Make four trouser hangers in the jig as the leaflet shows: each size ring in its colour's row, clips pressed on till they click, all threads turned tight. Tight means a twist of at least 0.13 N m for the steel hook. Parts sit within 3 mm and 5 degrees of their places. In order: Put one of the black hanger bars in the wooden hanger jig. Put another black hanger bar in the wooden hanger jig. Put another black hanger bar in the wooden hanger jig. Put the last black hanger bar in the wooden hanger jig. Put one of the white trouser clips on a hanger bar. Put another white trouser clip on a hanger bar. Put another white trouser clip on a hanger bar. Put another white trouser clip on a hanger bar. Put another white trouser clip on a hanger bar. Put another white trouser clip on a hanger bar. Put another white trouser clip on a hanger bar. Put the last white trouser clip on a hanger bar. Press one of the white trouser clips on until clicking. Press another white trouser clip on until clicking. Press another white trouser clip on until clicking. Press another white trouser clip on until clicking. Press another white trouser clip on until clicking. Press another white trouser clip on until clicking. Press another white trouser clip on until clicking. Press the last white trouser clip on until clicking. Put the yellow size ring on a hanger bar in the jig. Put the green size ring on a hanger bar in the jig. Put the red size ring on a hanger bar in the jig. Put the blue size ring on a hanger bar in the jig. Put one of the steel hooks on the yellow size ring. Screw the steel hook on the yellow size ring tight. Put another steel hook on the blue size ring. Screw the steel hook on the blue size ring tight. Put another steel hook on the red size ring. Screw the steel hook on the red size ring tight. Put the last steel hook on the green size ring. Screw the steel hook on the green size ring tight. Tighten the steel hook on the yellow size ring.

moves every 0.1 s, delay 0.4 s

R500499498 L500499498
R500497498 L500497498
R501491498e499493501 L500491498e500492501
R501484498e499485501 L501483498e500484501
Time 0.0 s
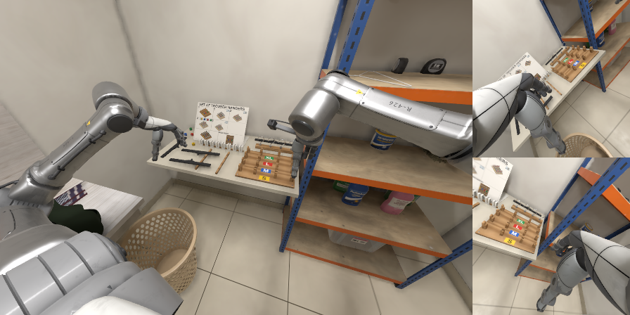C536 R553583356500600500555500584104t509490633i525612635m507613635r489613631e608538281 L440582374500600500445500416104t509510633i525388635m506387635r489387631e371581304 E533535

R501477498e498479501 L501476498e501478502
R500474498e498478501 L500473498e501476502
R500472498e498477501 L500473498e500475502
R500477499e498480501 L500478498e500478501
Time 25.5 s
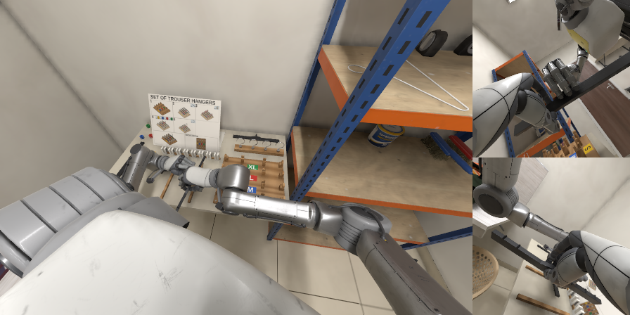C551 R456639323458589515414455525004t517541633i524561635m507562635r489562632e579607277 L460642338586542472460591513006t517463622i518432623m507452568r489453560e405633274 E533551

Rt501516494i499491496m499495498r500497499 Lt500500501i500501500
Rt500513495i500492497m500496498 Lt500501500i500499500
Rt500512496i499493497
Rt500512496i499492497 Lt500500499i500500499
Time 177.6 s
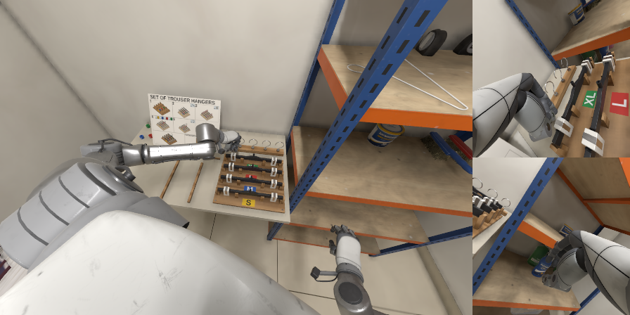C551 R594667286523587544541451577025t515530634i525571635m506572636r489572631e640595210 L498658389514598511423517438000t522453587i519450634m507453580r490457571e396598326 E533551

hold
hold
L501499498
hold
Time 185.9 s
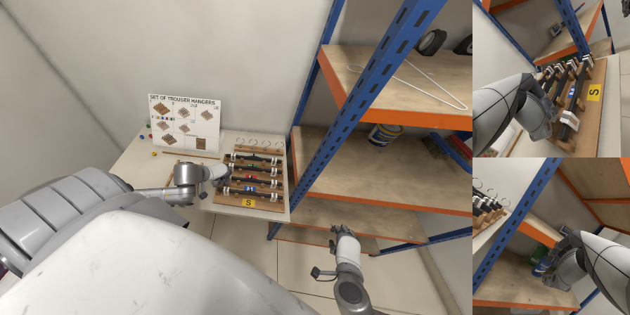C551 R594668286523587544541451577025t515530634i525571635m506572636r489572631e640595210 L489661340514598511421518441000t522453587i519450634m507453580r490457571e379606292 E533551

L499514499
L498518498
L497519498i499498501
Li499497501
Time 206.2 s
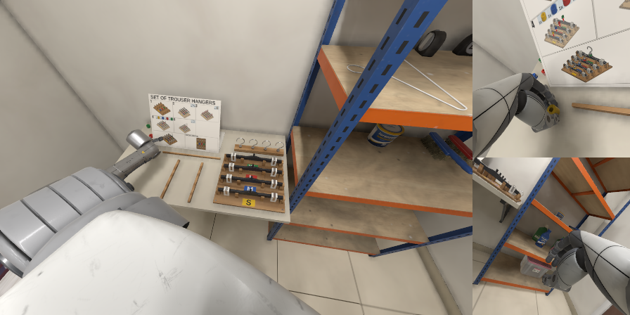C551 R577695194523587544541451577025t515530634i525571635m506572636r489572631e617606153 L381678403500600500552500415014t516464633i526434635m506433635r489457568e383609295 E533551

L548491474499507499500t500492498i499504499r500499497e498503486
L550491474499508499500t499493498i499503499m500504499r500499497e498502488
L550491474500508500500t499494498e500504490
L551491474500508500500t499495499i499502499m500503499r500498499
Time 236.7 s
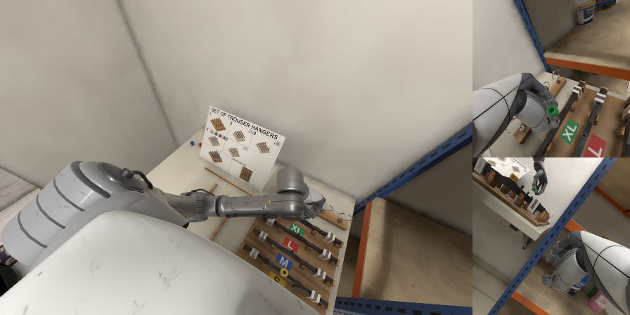C551 R576695194523587544541451577025t515530634i525571635m506572636r489572631e616607153 L569653303505597474408495461018t515469634i525435636m507434635r489456569e463639305 E533551

Lt499498500i500501500
Lt499498500
L499500500t499498500
L499505500502500499500t500498500r500500501
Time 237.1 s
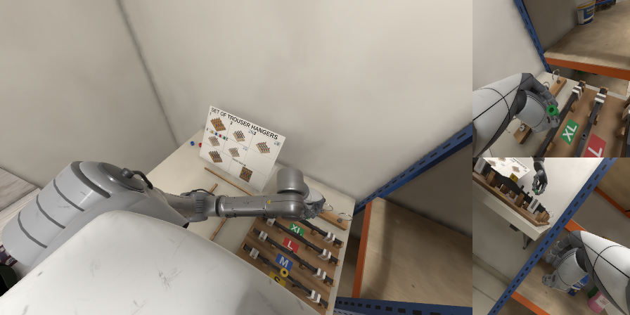C551 R576695194523587544541451577025t515530634i525571635m506572636r489572631e616607153 L569653303505597474408495461018t516468634i526435636m507434635r489456568e463639305 E533551

L499510500503500499500
L498513500t500498499
L498512500t500498499
L498510500t500498499
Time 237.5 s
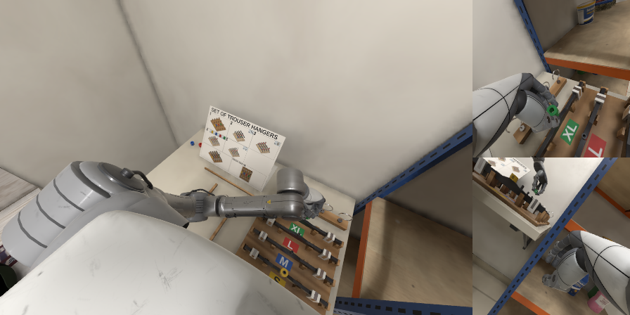C551 R576695194523587544541451577025t515530634i525571635m506572636r489572631e616607153 L570654303505597475408495461018t515469635i526435636m507434635r489456568e463639305 E533551

L499507500t500498500
L499504500t500498500
L499503500
hold
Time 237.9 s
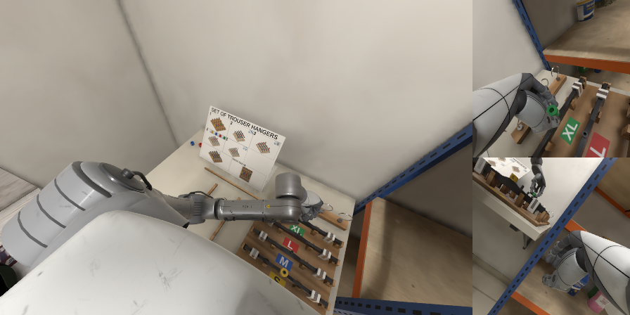C551 R576695194523587544541451577025t515530634i525571635m506572636r489572631e616607153 L569659303506597477408496461018t515469634i526435636m507434635r489456569e461640303 E533551

hold
hold
L498505499t500499500m501500500
L498509499i500501500m501500500
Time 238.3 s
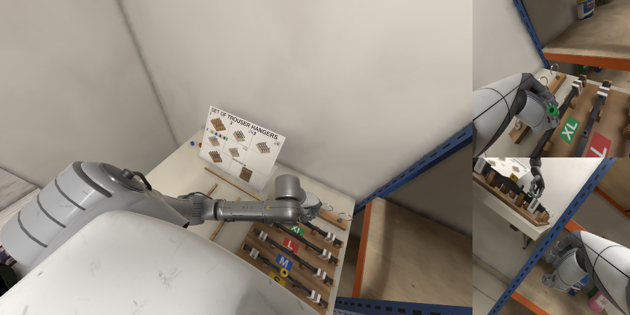C551 R576695194523587544541451577025t515530634i525571635m506572636r489572631e616607153 L570661303506597477408496461018t515469635i526435636m507434635r489456569e460640302 E533551

L499507500t500501500i500499500m500499500
L499502500
Lt500501500i500498500m499499500
L498497499t500501500m500498500
L498486500t499503500i500496500m500496500
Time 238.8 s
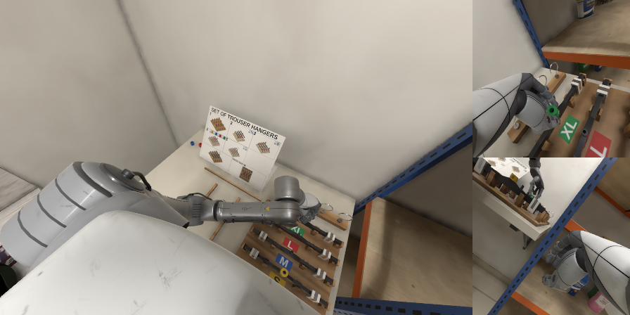C551 R576695194523587544541451577025t515530634i525571635m506572636r489572631e616607153 L569663303506597477408496461019t515469635i526435636m507434635r489456569e459640302 E533551

L496476501t499506500i500491500m500493500r500500501
L490476506500499500500t499508500i500490500m500491500r500500502
L481482513501499500500t499505499i500493499
L470490521501499501500t500501499
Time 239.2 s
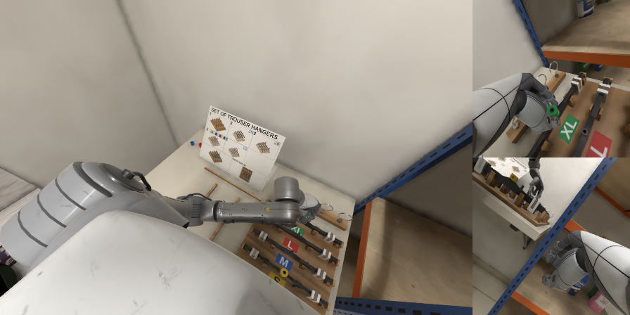C551 R576695194523587544541451577025t515530634i525571635m506572636r489572631e616607153 L569664303506597477408496461021t515470635i526433636m507432635r489456569e459640301 E533551

L461497526502498501500
L456500529502498501500t500499500
L453501531502498501500
L453501532502498501500
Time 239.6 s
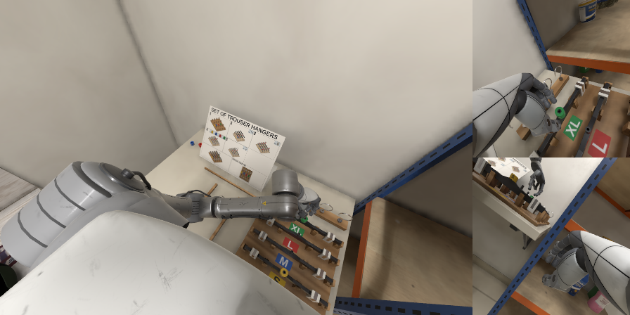C551 R576696194523587544541450577025t515530634i525571635m506572636r489572631e616607154 L565655306506597478408497460038t514477635i526423636m507423635r489456571e458639305 E533551

L453501532502498501500
L453501532502498501500
L452501532502498501500
L452501532502498501500
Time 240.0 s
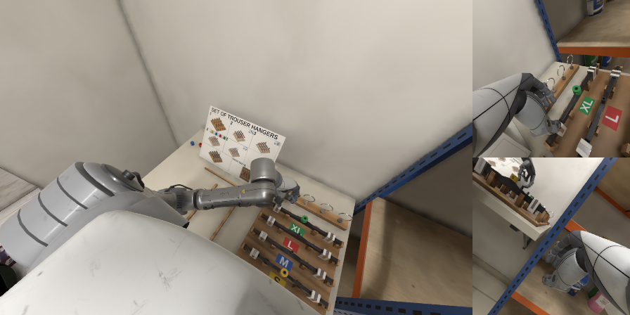C551 R576695194523587544541450577025t515530634i525571635m506572636r489572631e616607153 L548655318506598481410497457038t514476634i526423635m507422635r489456571e441637308 E533551

L453501532502498501500
L453501531502498501500
L453501531502497501500
L453501532502497501500
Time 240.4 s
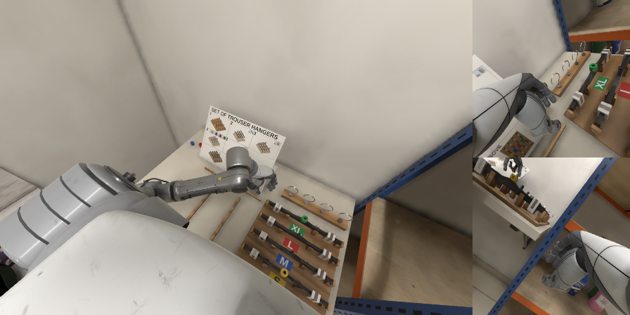C551 R577695194523587544541450577025t515530634i525571635m506572636r489572631e616606153 L528655332505599484411497455038t514476634i526423635m507422635r489456571e421630310 E533551

L453501532502498501500
L453501532502498501500
L453501532503498501500
L453501532503498501500
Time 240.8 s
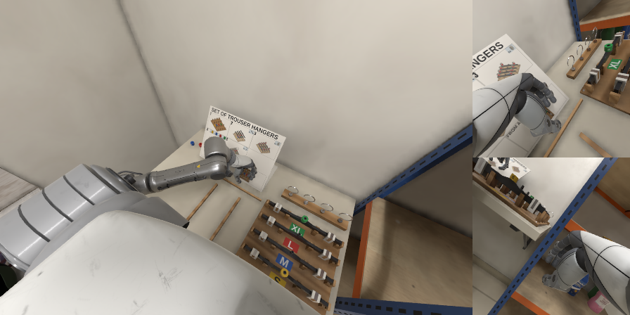C551 R577695194523587544541450577025t515530634i525571635m506572636r489572631e617606153 L508656346505599486413497452038t514476634i526423635m507422635r489456571e403619310 E533551

L453501531502498501500
L453501531502497501500
L454501531502497501500
L454501531503498501500
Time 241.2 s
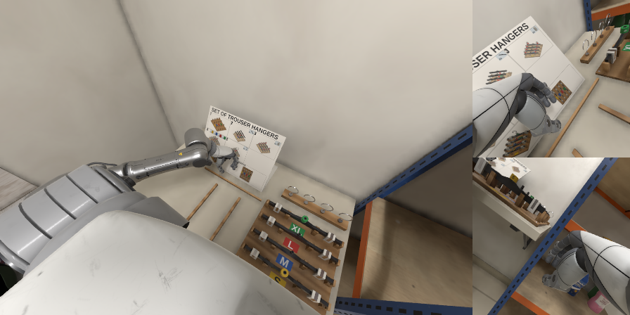C551 R577695194523587544541450577025t515530634i525571635m506572636r489572631e617606153 L488657360504599490414498449038t514476634i526423635m507422635r489456571e389607309 E533551

L454501532503498502500
L453501532502498502500e492480503
L454500531502498501500
L454500531503498501500
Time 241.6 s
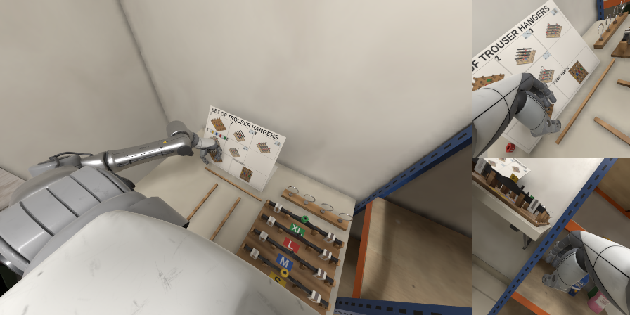C551 R577695194523587544541450577025t515530634i525571635m506572636r489572631e617606153 L469657374503600492416498446038t514476634i526423635m507422635r489456571e380594309 E533551

L455501531503497501500
L459503534502497501500
L467507535502498502500
L487514537
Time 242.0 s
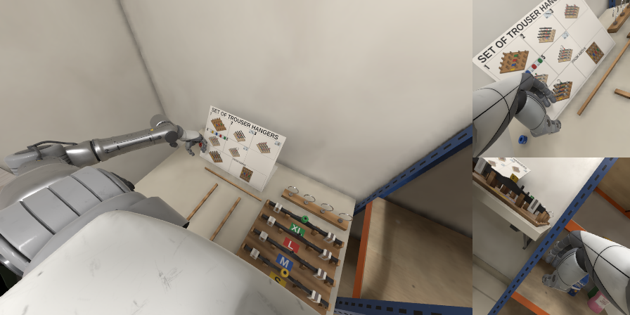C551 R577695194523587544541450577025t515530634i525571635m506572636r489572631e617606153 L449658388502600496417499444038t514476634i526423635m507422635r489456571e375585310 E533551

L507521538501499501500
L525524535501499501500
L534524528
L532519521
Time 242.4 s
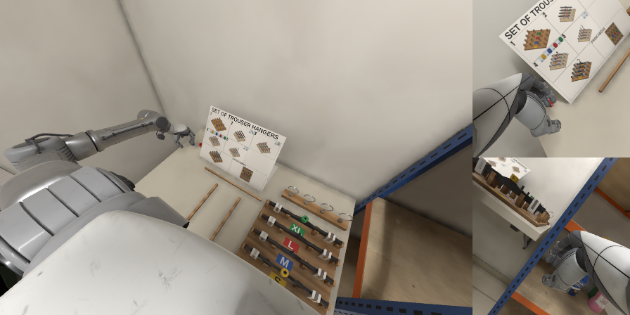C551 R577695194523587544541450577025t515530634i525571635m506572636r489572631e617606153 L431660403501600499419500441038t514476634i526423635m507422635r489456571e377583314 E533551

L524513514
L513506506
hold
hold
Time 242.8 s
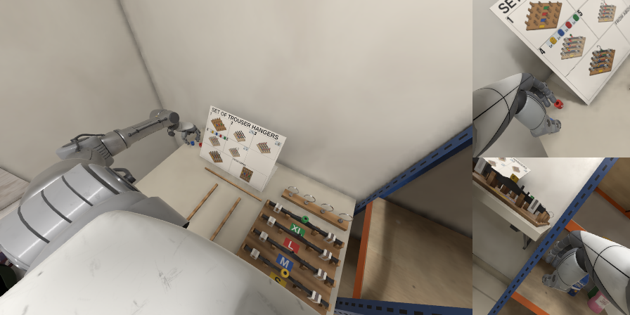C551 R577695194523587544541451577025t515530634i525571635m506572636r489572631e617606153 L438670417501600499420500440038t514476634i526423635m507422635r489456571e392594325 E533551

hold
hold
hold
hold
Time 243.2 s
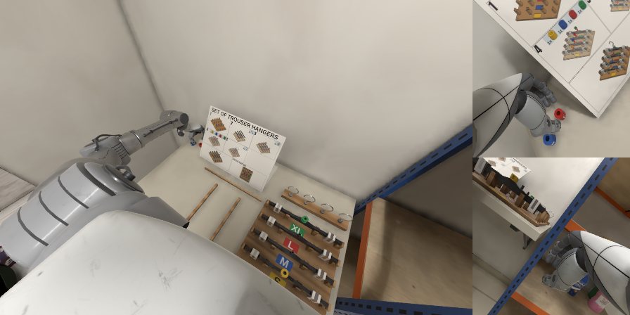C551 R577695194523587544541451577025t515530634i525571635m506572636r489572631e617606153 L444674421500600499420500440038t514476634i526423635m507422635r489456571e399598329 E533551

hold
L501498498
hold
hold
hold
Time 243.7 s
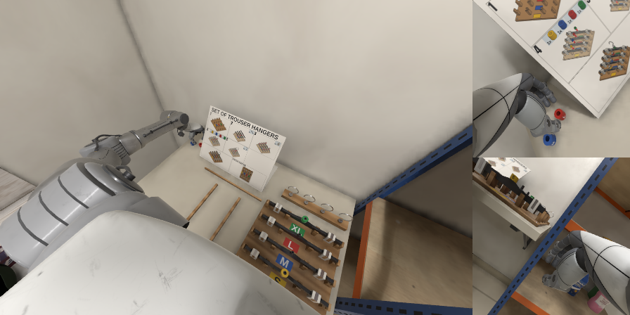C551 R577695194523587544541451577025t515530634i525571635m506572636r489572631e617606153 L445674421500600500420500440038t514476634i526423635m507422635r489456571e399598329 E533551

L500506500
L501513500
L502516500
L501513499501500500500
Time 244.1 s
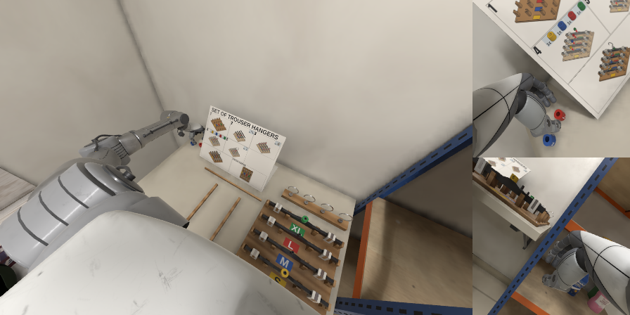C551 R577695194523587544541451577025t515530634i525571635m506572636r489572631e617606153 L445674421500600500420500440038t514476634i526423635m507422635r489456571e399598329 E533551

L499508499
L499504498
hold
hold
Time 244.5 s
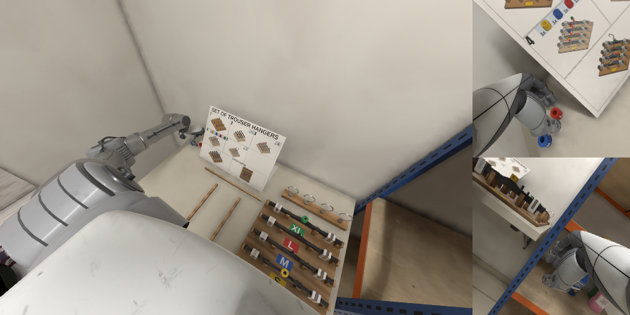C551 R577695194523587544541451577025t515530634i525571635m506572636r489572631e617606153 L445679422500600500420500440038t514476634i526423635m507422635r489456571e401600329 E533551

hold
L500499499500501500500t501497500i500503500m500504500
Lt501493500i500506500m500507500
Lt502491500i500509500m500505500
Lt501496500i500504500m500505500
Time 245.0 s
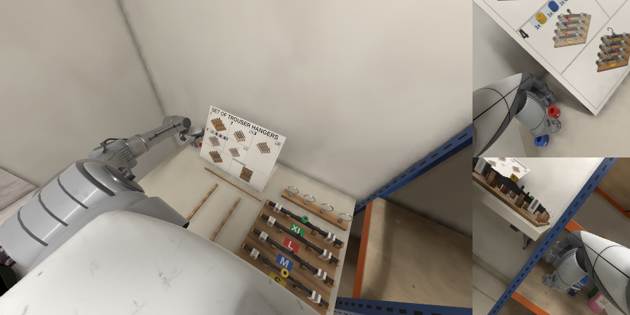C551 R577695194523587544541451577025t515530634i525571635m506572636r489572631e617606153 L445681422500600500420500440038t514476634i526423635m507422635r489456571e402602329 E533551

Lt500497500i500504500m500505500
Lt500501500i499500500m500501500
Lt501488497i499506499m500505498r500500499
L500496499t500500501i500501500m500502500r500501500
